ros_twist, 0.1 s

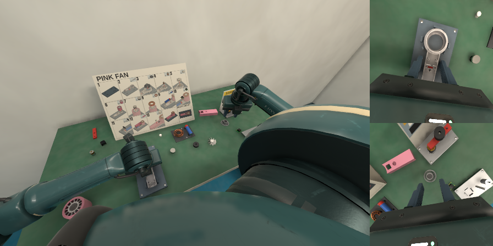R 352 -506 86, 24 -23 -94, -66 -75 1, 40. L 372 -61 30, 36 -8 -93, -19 -98 0, 44. Base. Camera 96 -47 500, 58 -41 -71, -58 -82 0

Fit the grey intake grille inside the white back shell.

right_twist: {linear: {x: 0.021, y: -0.021, z: -0.072}, angular: {x: 0.00, y: 0.00, z: 0.00}}
right_gripper: {position: 0.040}
left_twist: {linear: {x: 0.001, y: 0.018, z: 0.069}, angular: {x: 0.00, y: 0.00, z: 0.00}}
left_gripper: {position: 0.050}
cmd_vel: {linear: {x: 0.000, y: 0.000}, angular: {z: 0.00}}
